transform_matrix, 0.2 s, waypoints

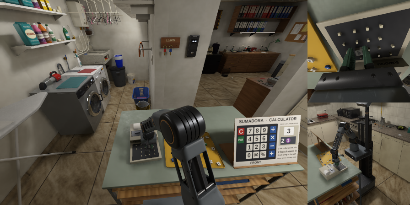R 452 155 55, -1 -1 -100, -7 100 -1, 23. Base. Camera 28 159 702, 82 -7 -57, -9 -100 0
matrix: -0.998 -0.065 -0.012 0.452 -0.065 0.998 -0.006 0.155 0.013 -0.005 -1.000 0.055; gripper: 0.023
base: 0.000 0.000 0.000

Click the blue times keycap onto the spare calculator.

matrix: -0.998 -0.065 -0.013 0.452 -0.065 0.998 -0.007 0.152 0.014 -0.006 -1.000 0.062; gripper: 0.033
